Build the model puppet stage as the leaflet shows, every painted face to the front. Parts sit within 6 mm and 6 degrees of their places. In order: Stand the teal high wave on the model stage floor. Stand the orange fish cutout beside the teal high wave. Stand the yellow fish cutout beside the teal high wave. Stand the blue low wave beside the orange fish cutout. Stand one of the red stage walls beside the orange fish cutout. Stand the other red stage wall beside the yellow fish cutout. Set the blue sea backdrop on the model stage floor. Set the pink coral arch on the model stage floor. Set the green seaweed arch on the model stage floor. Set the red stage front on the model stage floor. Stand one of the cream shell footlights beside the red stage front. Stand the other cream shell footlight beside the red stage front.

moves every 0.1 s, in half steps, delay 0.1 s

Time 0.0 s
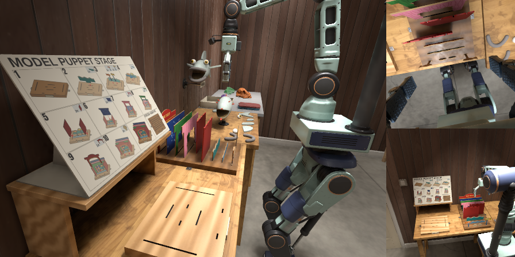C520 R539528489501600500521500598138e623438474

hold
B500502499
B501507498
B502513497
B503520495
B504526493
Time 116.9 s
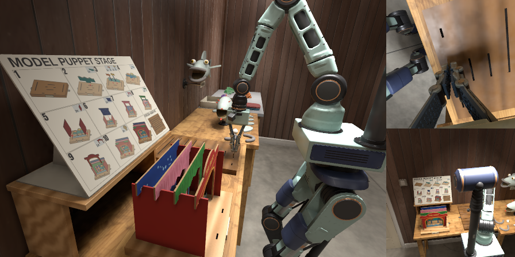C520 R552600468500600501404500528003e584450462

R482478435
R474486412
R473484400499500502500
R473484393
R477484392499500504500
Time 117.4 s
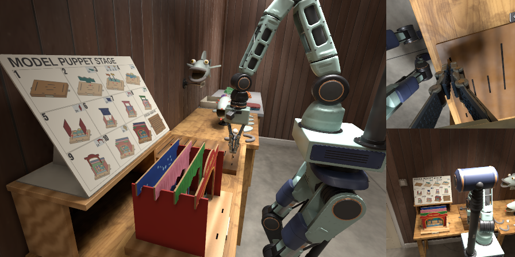C520 R546594448500600501404499528003e586446451

R477484392
R479484393
R479484391499500502500
R483486392499500504500
R486486391
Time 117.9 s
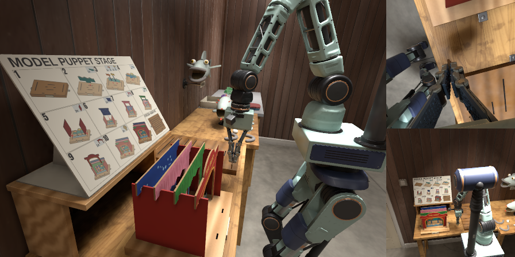C520 R540590419497600502404497528003e585445437

R487486393
R488486391499500502500
R485488393
R479492393499500504500
R472496397
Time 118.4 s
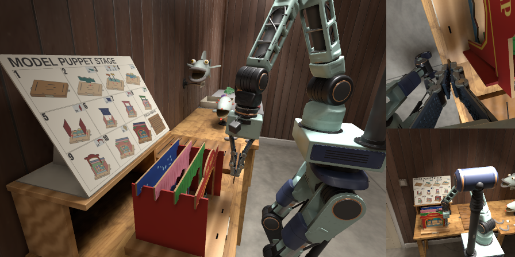C520 R536586390495600503404495528003e582447424

R467500398499498502500
R461506398499498502500
R458514402499500504500
R455522405
R456534418499500504500
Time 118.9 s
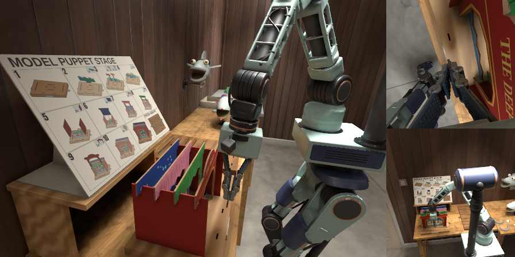C520 R525589360493600503404493528003e571459407

R462542432
R476540456
R489532480
R497518497
hold
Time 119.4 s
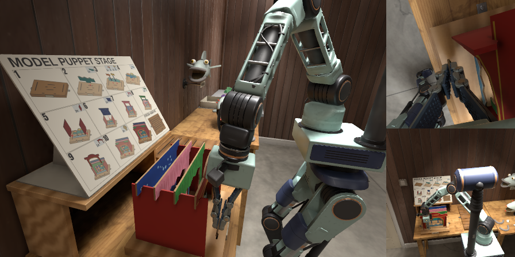C520 R519598350492600503404492527003e565468399

hold
hold
R499500502
R501504504
R502506507
R504506509
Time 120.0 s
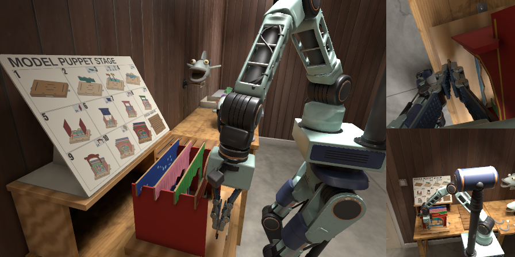C520 R519598351492600503404492527003e565468399

R504506509
R502506509
R502508509
R500508506
R501510502
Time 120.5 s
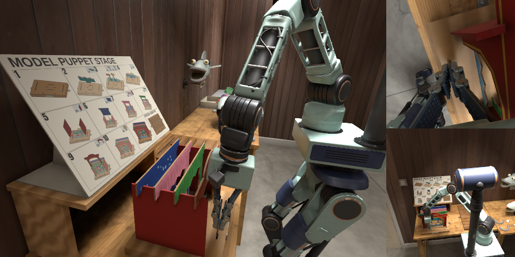C520 R520600353492600503404492527003e565468400

R500510500
R500510500
R498508499
R498510499
R498512501
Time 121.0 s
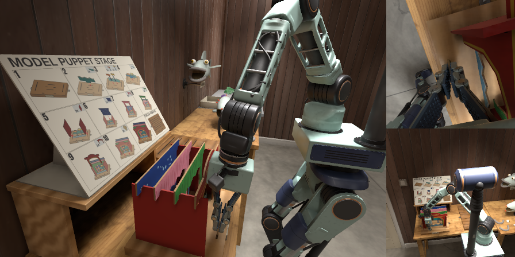C520 R520602353492600503404492527003e564469399

R498514501
R495520503
R498502499
hold
R500502500
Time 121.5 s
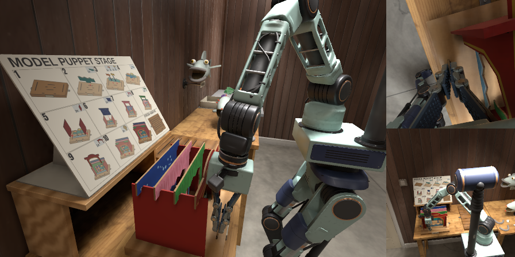C520 R520603353492600502404492527003e564470399

hold
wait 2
R499502502
R499498502
R501496504
hold
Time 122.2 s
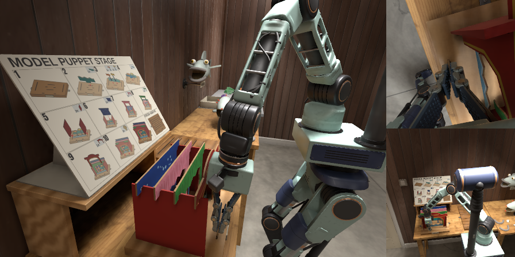C520 R520602353492600503404492527003e564469399

R499500502
R498506499
R498510499
R498512499
R498512501
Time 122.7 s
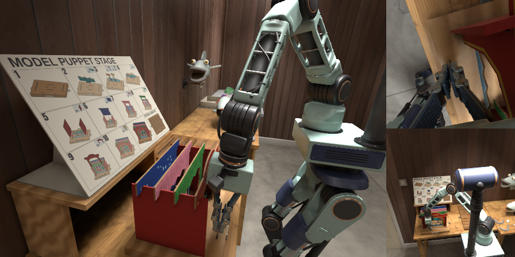C520 R520603353492600503404492527003e563470399

R496512501
R496512501
R496514501
R495514503
R495514503
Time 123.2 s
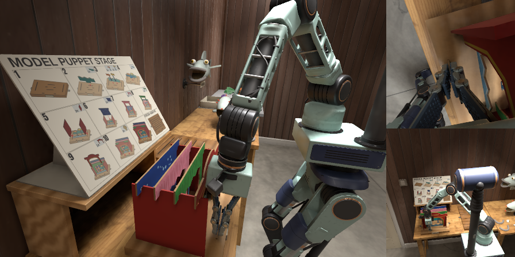C520 R520605353493600503404492527003e563471399

hold
hold
hold
R500500500500500500500
hold
hold
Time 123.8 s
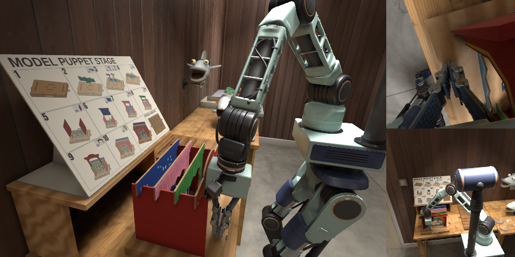C520 R520606353493600502404493527003e562472399

hold
R498500499500500500510
R498500499500500500509
hold
hold
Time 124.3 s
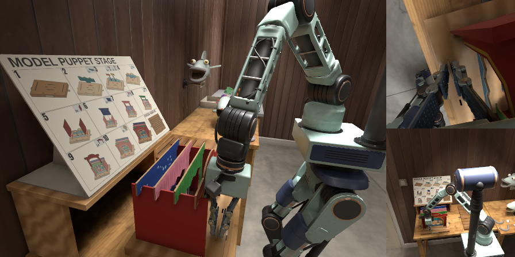C520 R520606354493600502404493527015e562472399

R500498500
R500486500501502502500
R503476505
R511472520
R523474539500500500505
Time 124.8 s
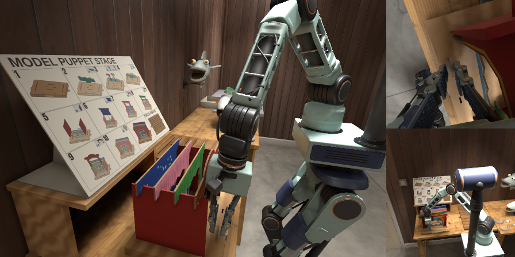C520 R520602354492600503404491528015e565468400

R534474565
R546476585
R549478596501500498500
R548480598
R544482599501500496500
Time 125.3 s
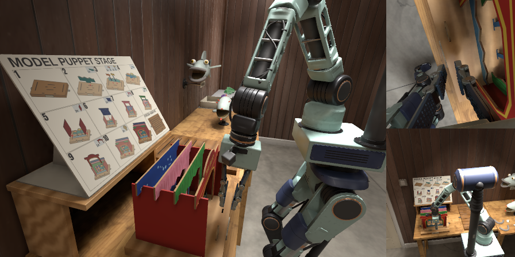C520 R531596375492600502404492528020e574455413

R541482602
R536482605501500496500
R534482606501500496500
R525482606499500496500
R521484609
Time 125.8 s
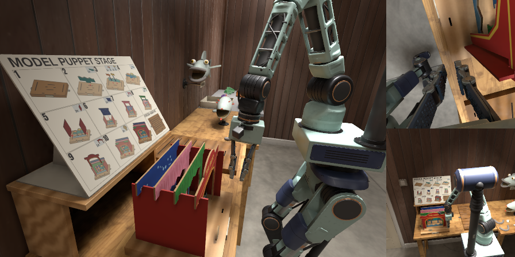C520 R541591400494600502404494528020e582447426

R516484612501500496500
R512486611
R509488612501500496500
R512492611
R513492613
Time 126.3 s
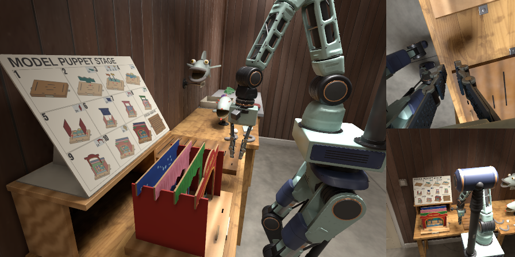C520 R545587429497600501404497528020e591442441

R515496614502500499500
R518500612501500496500
R520504611
R524510610
R528518605502500499500
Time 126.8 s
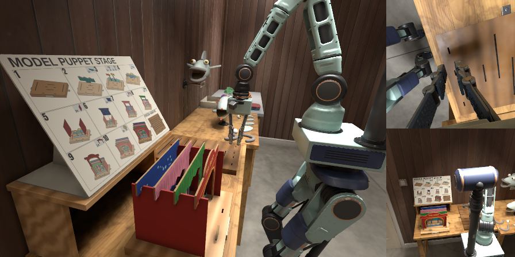C520 R550587459499600500404499528020e596442453

R526534596
R522544578
R512542547502500499500
R506530518
R501516502
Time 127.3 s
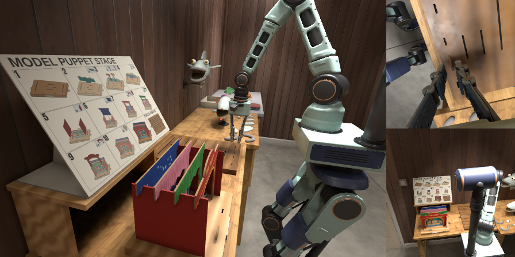C520 R556596482500600500404500528020e591448467

hold
hold
hold
R500510500
R500520500
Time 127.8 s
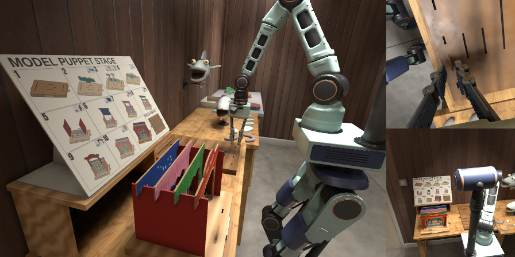C520 R556598482500600501404500528020e590448467

R498530499498498499500
R498536499
R500532500
R500520500
R500510500
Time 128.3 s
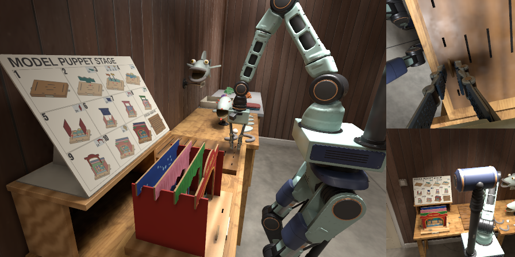C520 R556606482500600500404500527020e584453471

hold
hold
R500498500501500498480
hold
R500500500
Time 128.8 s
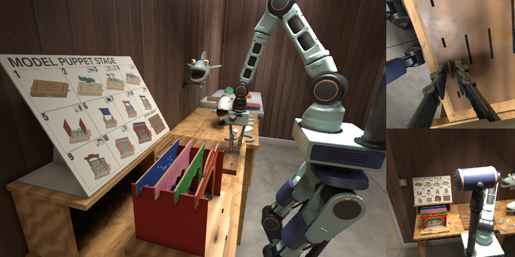C520 R556606482501600500404501527019e583454471

hold
hold
hold
hold
hold
R500488500
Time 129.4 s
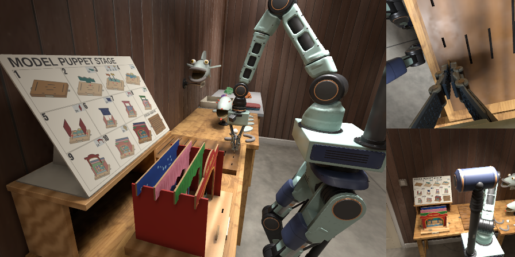C520 R556606482501600500404501527003e583454471

R500474500
R499462498
R497458489
R488466461
R480476435499500502500
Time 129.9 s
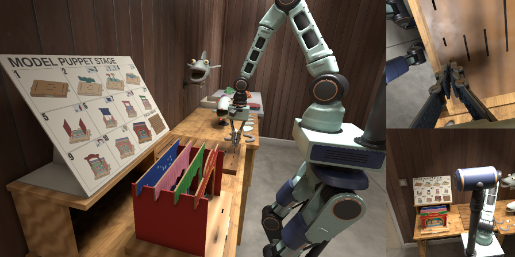C520 R555598480501600500404501527003e590448466

R474482412
R471482399499500502500
R472482395499500502500
R473482393
R475482392499500504500
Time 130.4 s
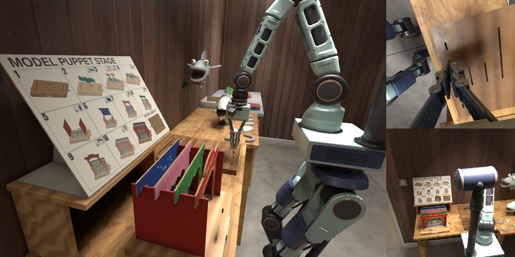C520 R548593455499600501404499527003e589444450

R475482392
R478482390
R479482393499500504500
R483484392
R486484391
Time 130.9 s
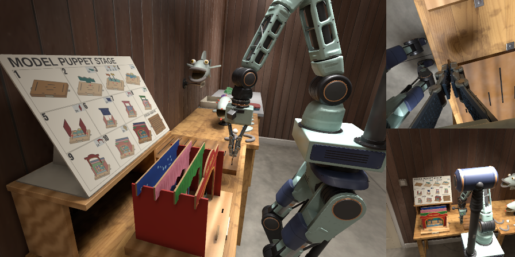C520 R542588426496600502404496527003e589443437

R488486391499500502500
R486488391499500504500
R481494392
R475502394499500502500
R465514398499500502500
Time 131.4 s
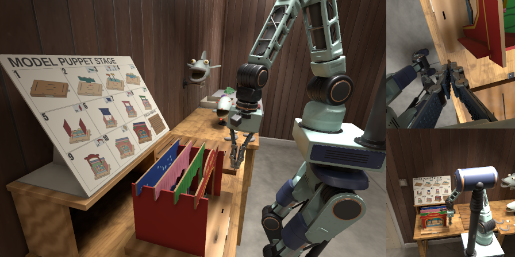C520 R538585399494600503404494527003e586445428

R457524404
R457538420499500504500
R461550438e457544445
R475546462
R488534482
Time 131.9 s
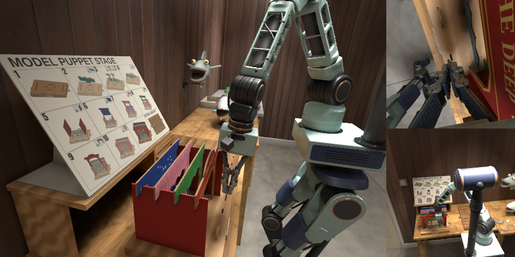C520 R528593376493600504404492527003e573455413

R497516497
hold
hold
R499500502
R501504504
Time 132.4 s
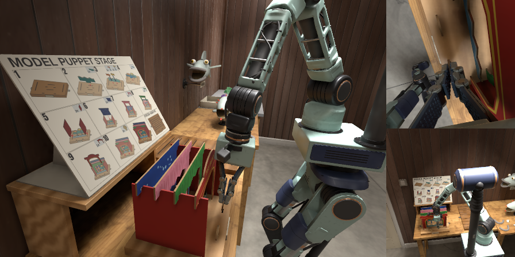C520 R526597374492600503404491527003e570458410

R502506507
R504508509
R503508511
R501506511
R502506509
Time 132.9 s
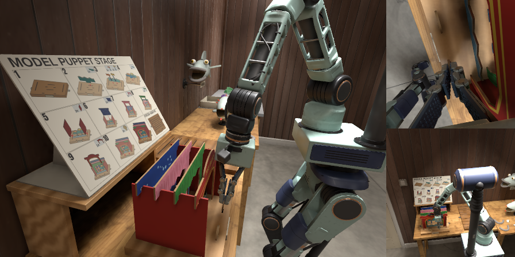C520 R527599376492600503404491527003e570459410

R502508507
R501510502
R500510500
R500508500
R500508500
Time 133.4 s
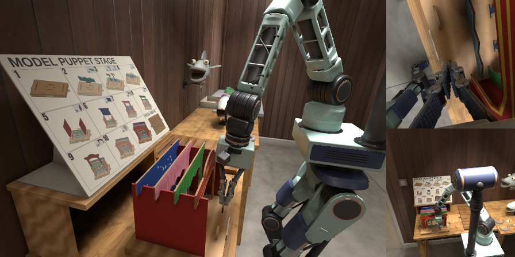C520 R527601377492600503404492527003e569459410

R498510499
R496512499
R496512501
R495512503
R495512503
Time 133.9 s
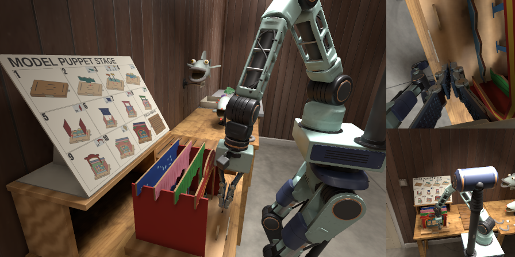C520 R527604377493600503404492527003e567461409

R495512503
R493512502
hold
R495506503
hold
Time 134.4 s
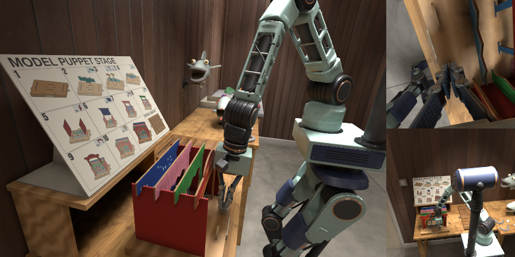C520 R527606377493600503404493527003e566463409

hold
R498500499500500500500
hold
hold
hold
